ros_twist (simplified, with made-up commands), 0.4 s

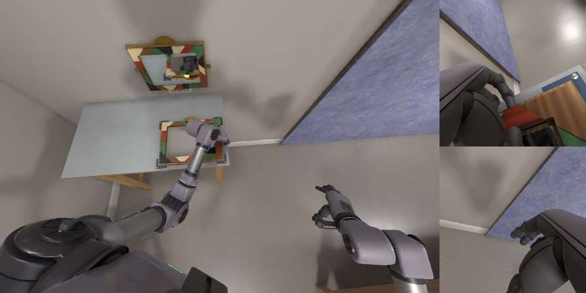R 396 -305 139, 0 0 -100, 100 0 0, 96, tips 15 -12 123, 26 105 124, 5 106 125, -16 106 122, -40 102 103. L 503 165 16, -4 7 -100, -67 74 8, 13, tips 15 -26 108, 22 -63 110, 5 -45 63, -12 -43 56, -28 -40 51. Base. Head 25 67. Camera 213 25 757, 35 17 -92, 42 -91 0

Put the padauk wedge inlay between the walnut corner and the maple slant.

right_twist: {linear: {x: 0.000, y: 0.000, z: 0.000}, angular: {x: 0.00, y: 0.00, z: 0.00}}
right_gripper: {position: 0.096}
right_thumb: {thumb_x: 0.000, thumb_y: 0.000, thumb_z: 0.000}
right_index: {index_x: 0.000, index_y: 0.000, index_z: 0.000}
right_middle: {middle_x: 0.000, middle_y: 0.000, middle_z: 0.000}
right_ring: {ring_x: 0.000, ring_y: 0.000, ring_z: 0.000}
right_little: {little_x: 0.000, little_y: 0.000, little_z: 0.000}
left_twist: {linear: {x: -0.002, y: 0.002, z: -0.004}, angular: {x: -0.22, y: -0.13, z: 0.01}}
left_gripper: {position: 0.014}
left_thumb: {thumb_x: -0.005, thumb_y: 0.029, thumb_z: 0.010}
left_index: {index_x: 0.002, index_y: -0.032, index_z: 0.015}
left_middle: {middle_x: 0.000, middle_y: 0.000, middle_z: 0.000}
left_ring: {ring_x: 0.000, ring_y: 0.000, ring_z: 0.000}
left_little: {little_x: 0.000, little_y: 0.000, little_z: 0.000}
cmd_vel: {linear: {x: 0.000, y: 0.000}, angular: {z: 0.000}}
head: {pan: 0.00, tilt: 0.00}
